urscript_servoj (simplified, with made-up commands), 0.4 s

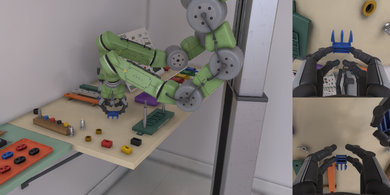R joints -11 -24 67 67 60 -145 1, 436 -119 71, -3 2 -100, 35 94 0, 21, tips 18 -18 147, 18 18 147, -18 21 147, -18 -21 147. L joints -18 -28 54 84 67 -123 -109, 403 -11 70, 3 -44 -90, 100 8 0, 39, tips 18 27 146, 18 -27 146, -18 -11 142, -18 11 142. Torso joints 719. Base. Camera 231 1325 657, 3 -93 -37, -100 -4 4
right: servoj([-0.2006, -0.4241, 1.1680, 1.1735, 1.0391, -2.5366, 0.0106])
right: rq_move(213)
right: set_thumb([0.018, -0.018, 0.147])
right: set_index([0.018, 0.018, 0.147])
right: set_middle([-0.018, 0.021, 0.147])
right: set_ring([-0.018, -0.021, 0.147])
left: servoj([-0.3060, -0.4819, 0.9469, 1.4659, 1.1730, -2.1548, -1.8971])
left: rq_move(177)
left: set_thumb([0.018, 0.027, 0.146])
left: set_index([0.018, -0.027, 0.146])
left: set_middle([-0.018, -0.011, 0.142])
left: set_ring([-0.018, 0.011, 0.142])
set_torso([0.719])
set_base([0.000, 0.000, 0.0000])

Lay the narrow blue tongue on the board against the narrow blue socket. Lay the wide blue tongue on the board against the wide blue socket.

right: servoj([-0.1287, -0.6868, 1.2290, 1.4239, 1.0596, -2.5979, -0.7272])
right: rq_move(255)
right: set_thumb([0.018, -0.008, 0.143])
right: set_index([0.018, 0.004, 0.142])
right: set_middle([-0.018, 0.004, 0.141])
right: set_ring([-0.018, -0.004, 0.141])
left: servoj([-0.3986, -0.2267, 0.9147, 1.2445, 1.4433, -2.4684, -2.0556])
left: rq_move(208)
left: set_thumb([0.018, 0.006, 0.140])
left: set_index([0.018, 0.002, 0.136])
left: set_middle([-0.018, 0.000, 0.138])
left: set_ring([-0.018, -0.001, 0.138])
set_torso([0.722])
set_base([0.000, 0.000, 0.0005])
